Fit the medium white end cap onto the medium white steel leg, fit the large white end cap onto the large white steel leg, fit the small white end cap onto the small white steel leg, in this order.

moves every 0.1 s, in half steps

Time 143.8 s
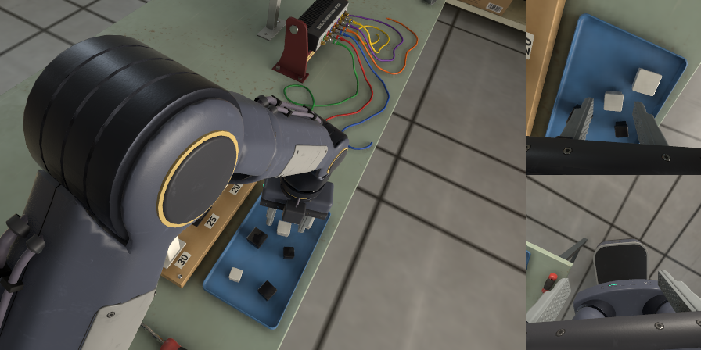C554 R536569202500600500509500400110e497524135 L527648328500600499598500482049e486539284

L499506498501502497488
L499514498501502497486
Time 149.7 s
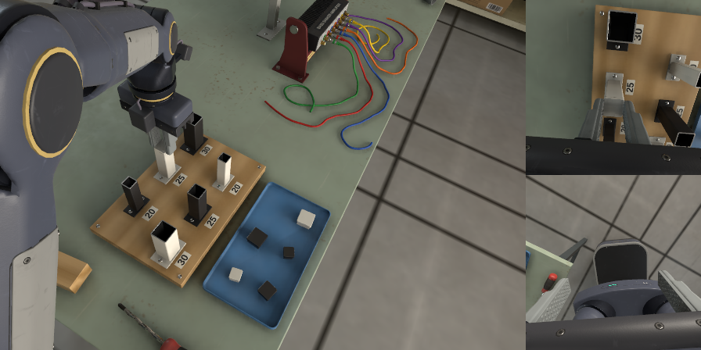C554 R536569202500600500509500400110e497524136 L468631356500600500588500452024e464535287

L499498496
L499496496
hold
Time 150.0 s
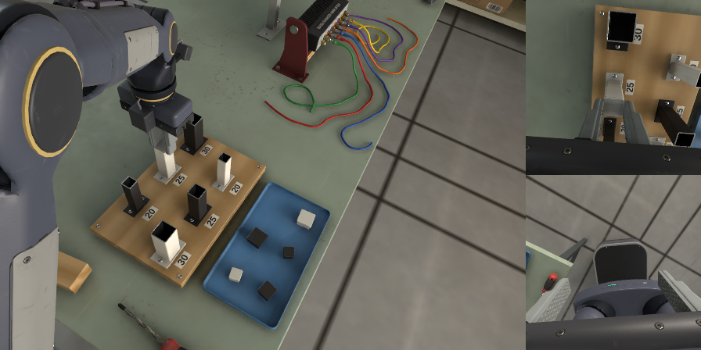C554 R536569202500600500509500400110e497524136 L468631356500600500588500452024e464535287

hold
hold
L499498496499500498513
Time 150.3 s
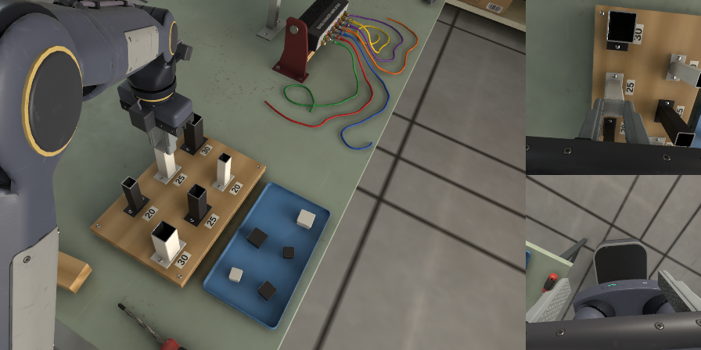C554 R536569202500600500509500400110e497524135 L468631356500600500588500452024e464535287

hold
hold
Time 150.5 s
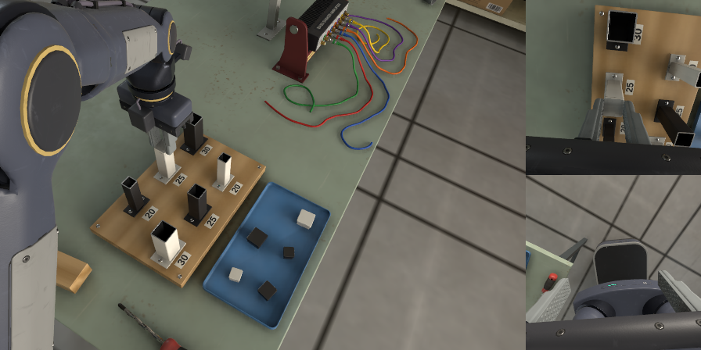C554 R536569202500600500509500400110e497524135 L468631356500600500588500452024e463535287

hold
hold
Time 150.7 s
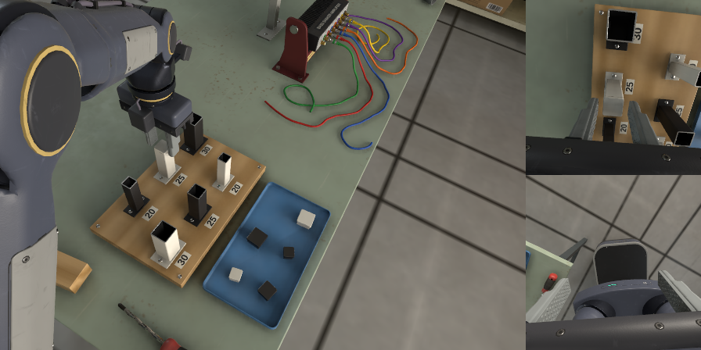C554 R536569202500600500509500400110e497524135 L468631356500600500588500452037e463535287

hold
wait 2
L509478496500498500517
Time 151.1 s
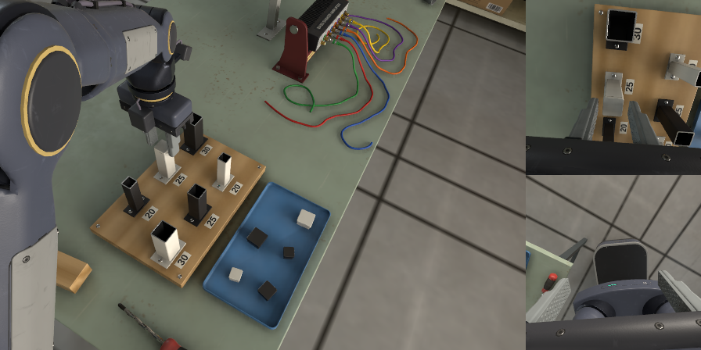C554 R536569202500600500509500400110e497524135 L468631356500600500588500452037e463535287

L524458491
L555454481
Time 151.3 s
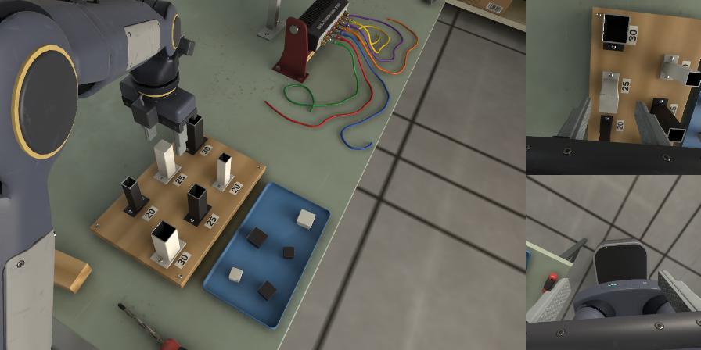C554 R536569202500600500509500400110e497524135 L471627355500600500588500453054e463533285

L582468473500498500500
L599486468500496500500
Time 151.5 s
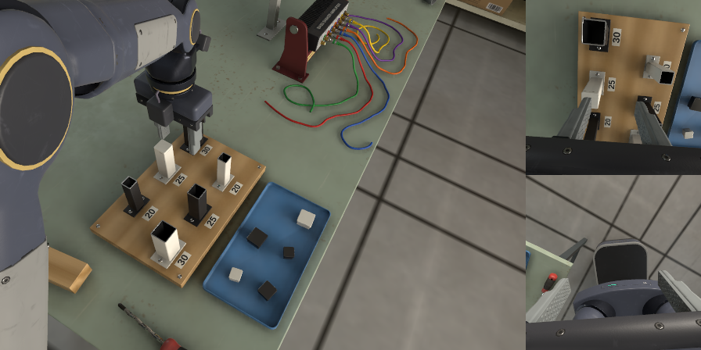C554 R536569202500600500509500400110e497524135 L479623352500600500588500453054e464532283

L601500468500496500500
L600512466500496500500
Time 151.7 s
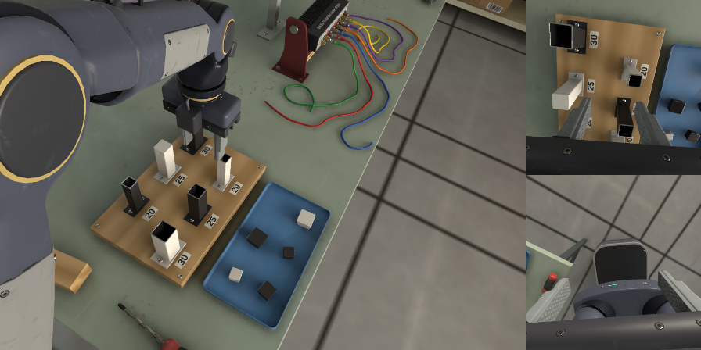C554 R536569202500600500509500400110e497524135 L490623349500600500589500455054e467532282

L600518466500496500500
L597524467500496500500
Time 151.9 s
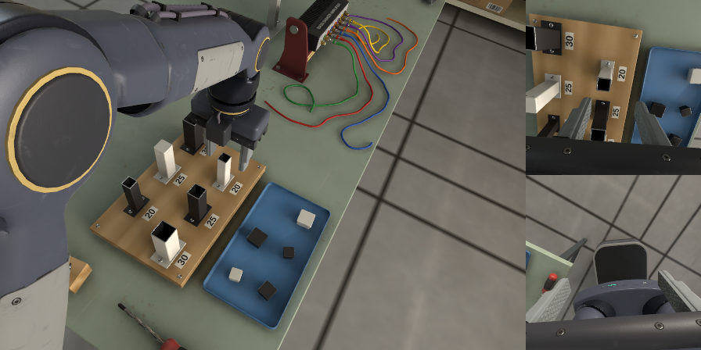C554 R536569202500600500509500400110e497524135 L500625346500600500590500456054e470532282

L596528470500496500500
L596532470500496500500e542522514
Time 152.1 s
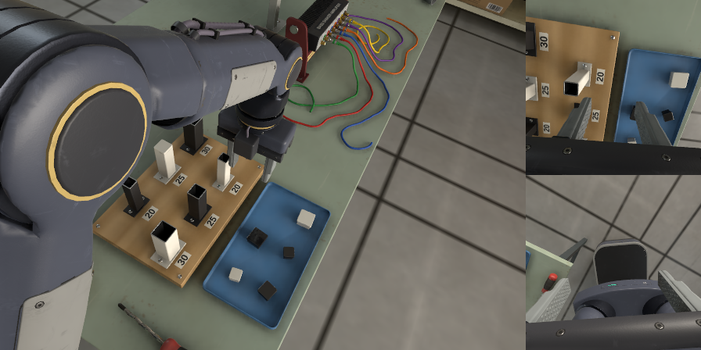C554 R536569202500600500509500400110e497524135 L510628343499600500591501458054e475534283

L596538470500496500500
L587544471502496499500
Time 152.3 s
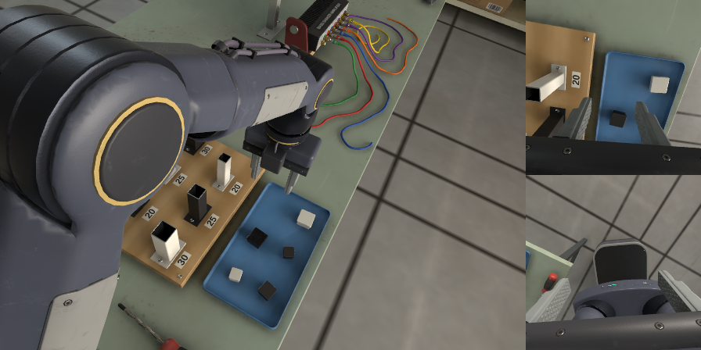C554 R536569202500600500509500400110e497523135 L518631341499600500591501459054e479537284

L585550470
L570550475499498498500
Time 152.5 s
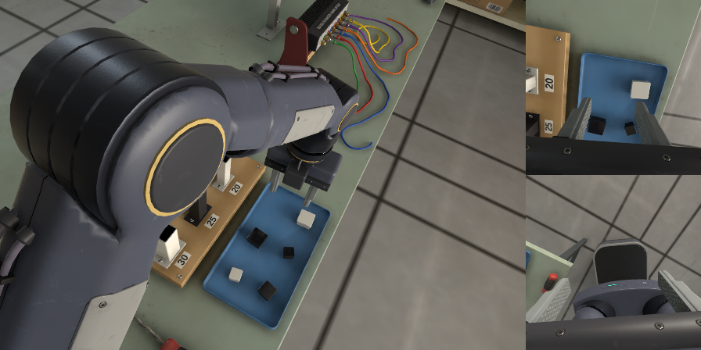C554 R536569202500600500509500400110e497523135 L530638337499600500592501460054e485540285

L551548483499496498500
L531542490
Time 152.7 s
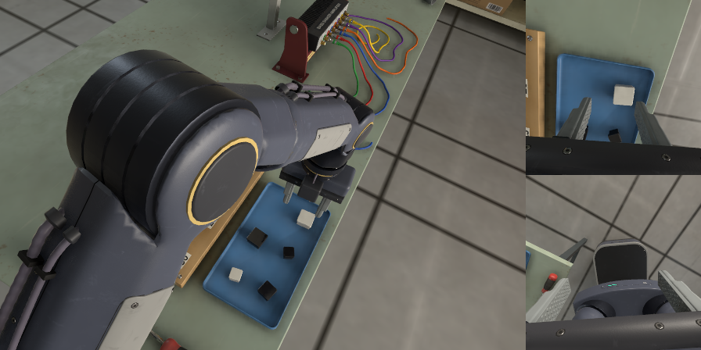C554 R536569202500600500509500400110e497523135 L536643335499600500592501461054e490544287

L516534492
L505518496
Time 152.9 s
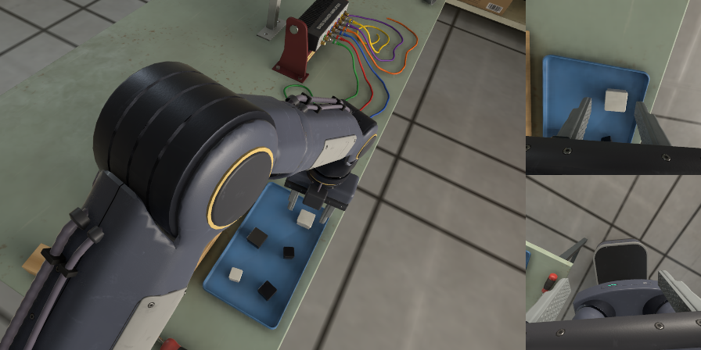C554 R536569202500600500509500400110e497523135 L538647335500600500592500462054e492546287

hold
hold
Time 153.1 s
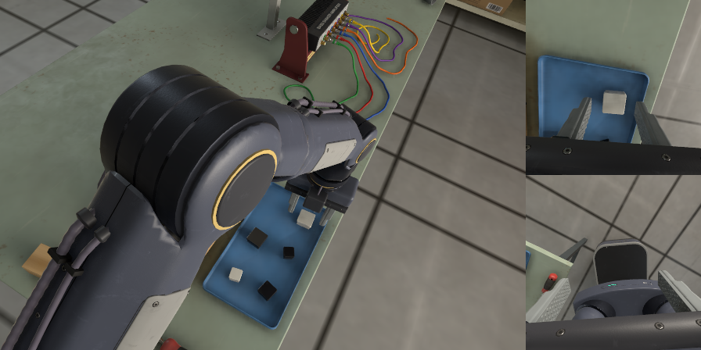C554 R536569202500600500509500400110e497523135 L538648335500600500592500462054e492546287

L499498498
L499498498500500500488
L499504498
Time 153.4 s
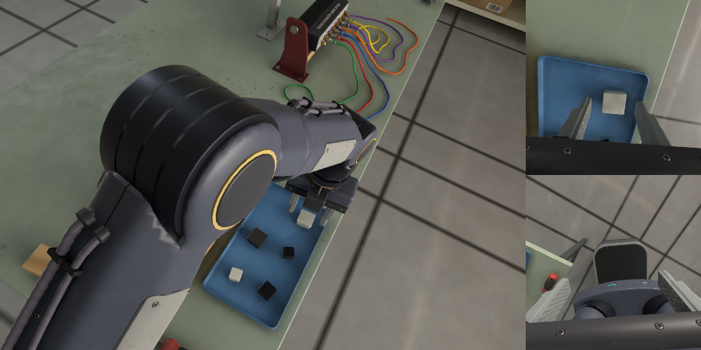C554 R536569202500600500509500400110e497523135 L538648334500600500592500462054e492546287

L499510496502502499486
L499512496
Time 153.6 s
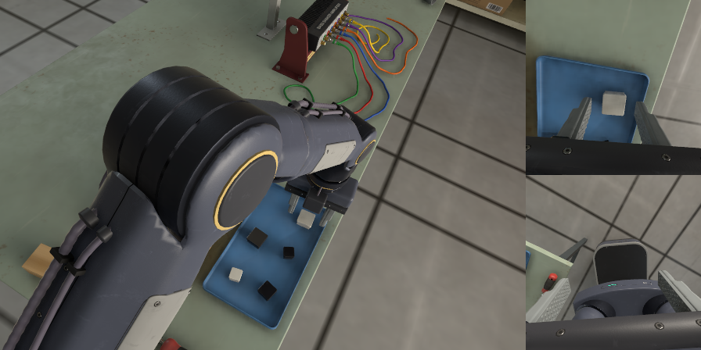C554 R536569202500600500509500400110e497523135 L538650334500600500592500461054e493547288

L499510496
L499506498
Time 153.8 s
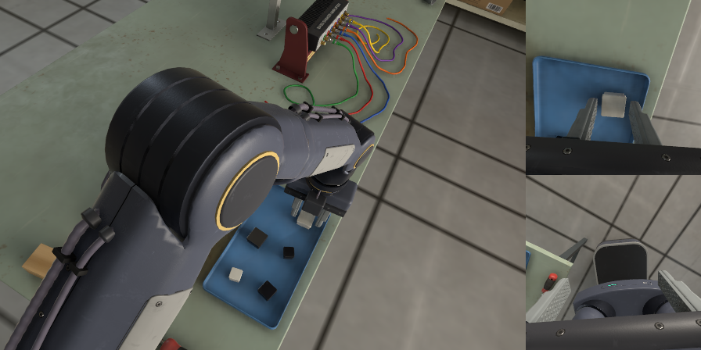C554 R536569202500600500509500400110e497523135 L538651334500600501592500461040e493547288

hold
hold
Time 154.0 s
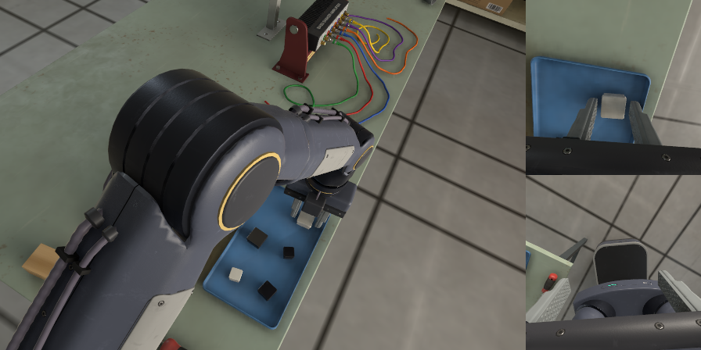C554 R536569202500600500509500400110e497523135 L538651334500600501592500461040e493547288

L499498498500500500460
hold
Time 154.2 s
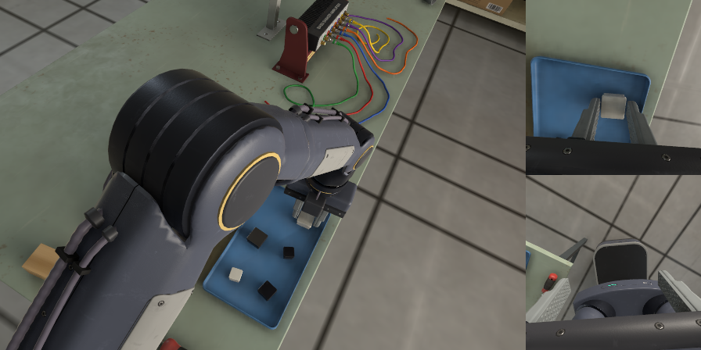C554 R536569202500600500509500400110e497523135 L538651334500600500592500461030e493547288

hold
hold
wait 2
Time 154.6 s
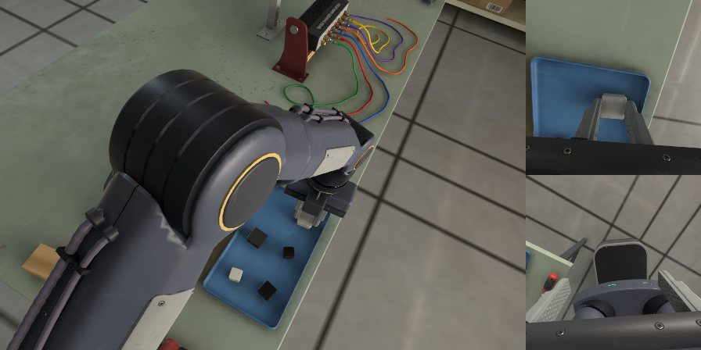C554 R536569202500600500509500400110e497523135 L538651334500600500592500461029e493548288

L485476495
L470454490
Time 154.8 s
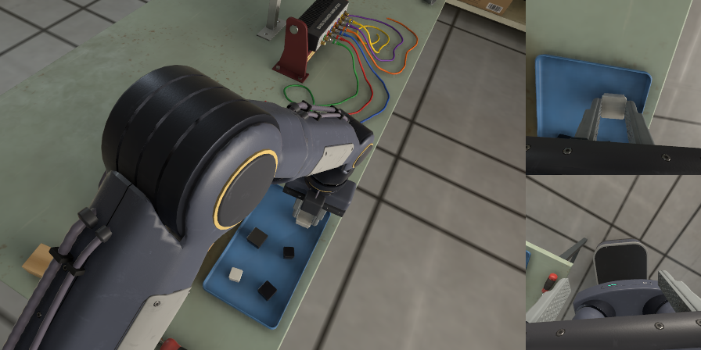C554 R536569202500600500509500400110e497523135 L538650334500600500592500461029e493546287

L446440482500502500500
L423438474
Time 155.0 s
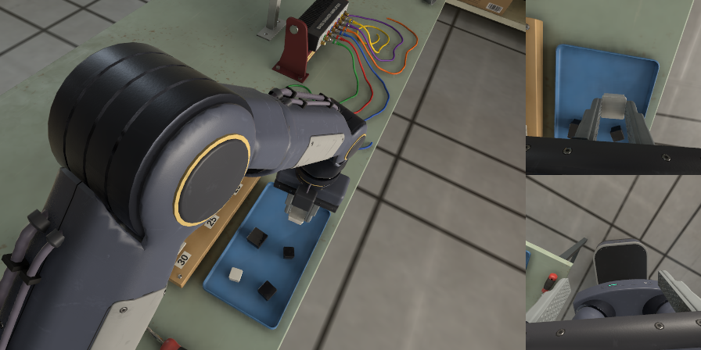C554 R536569202500600500509500400110e497523135 L531643332500600501592500460029e488541285

L409442470498504501500
L404446468
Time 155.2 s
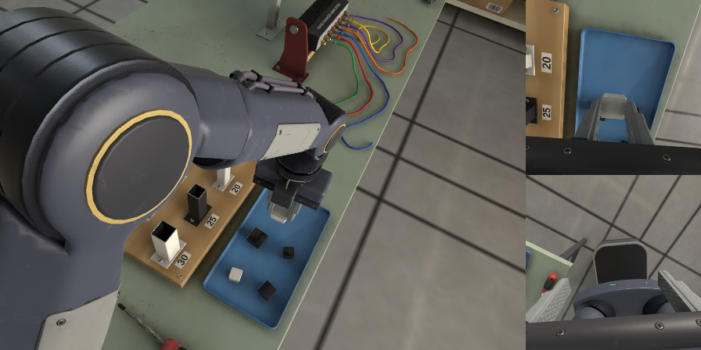C554 R536569202500600500509500400110e497523135 L523638330500600500591500459029e480535281

L404454468500504500500
L402456469500504500500
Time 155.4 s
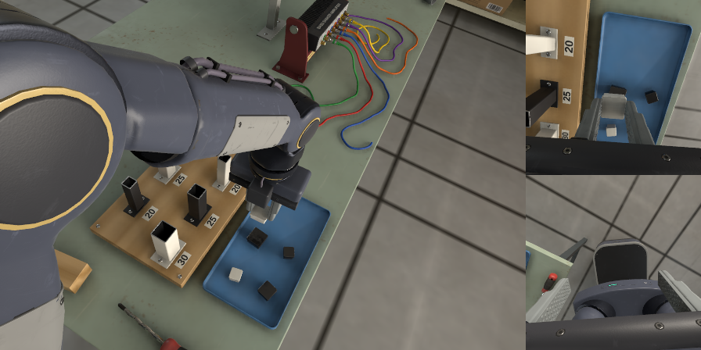C554 R536569202500600500509500400110e497523135 L511632326500600501591500458029e472530277

L398458468498504501500
L400462468498504501500
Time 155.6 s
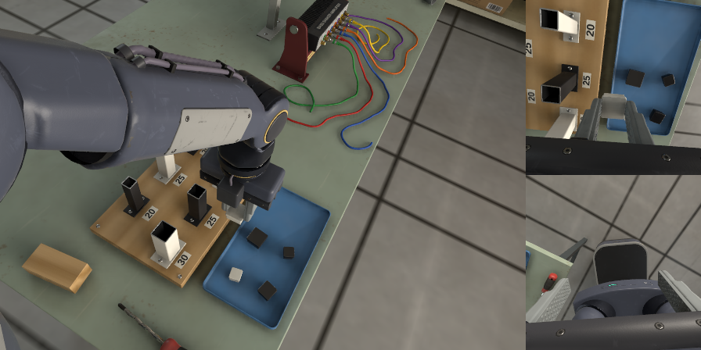C554 R536569202500600500509500400110e497523135 L501628323500600500590500456029e464526272

L399464466
L401468465501504502500
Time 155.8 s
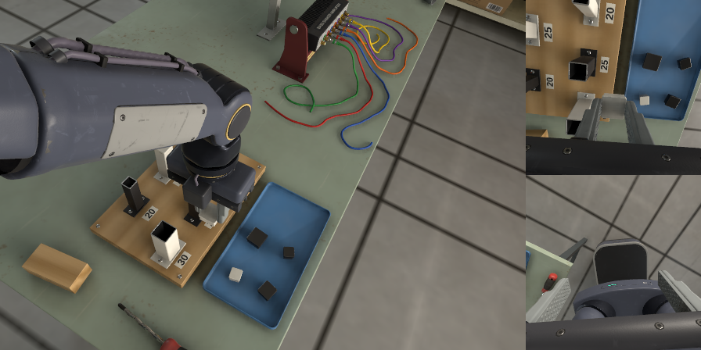C554 R536569202500600500509500400110e497523135 L493625320501600500590499455029e455522267

L411476470499504503500
L424484476498504501500
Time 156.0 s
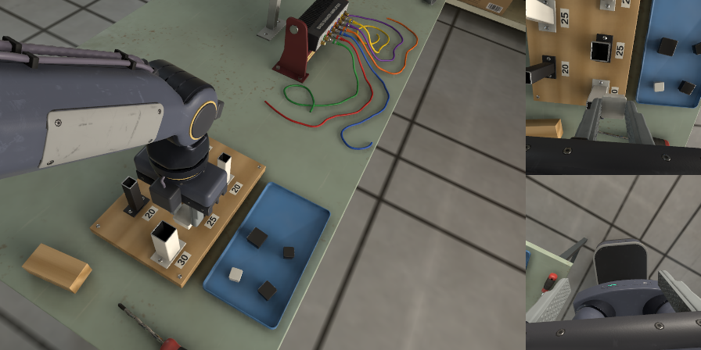C554 R536569202500600500509500400110e497523136 L484623317500600500589500454029e449521261

L442496482
L461504487500502500500
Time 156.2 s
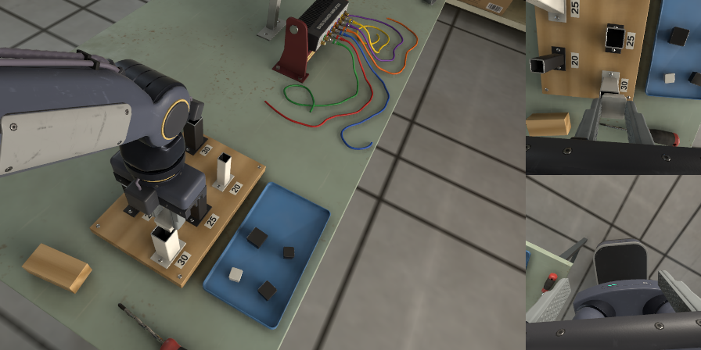C554 R536569202500600500509500400110e497523136 L477622315500600500588499453029e446520258

L480504493
hold
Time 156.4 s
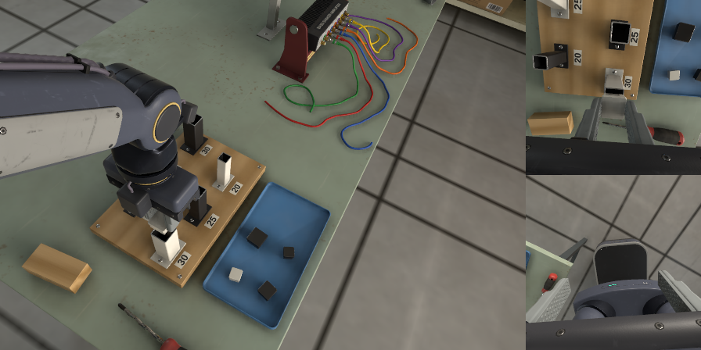C554 R536569202500600500509500400110e497523136 L475623314500600500588500453029e445520257

hold
hold
L499508496
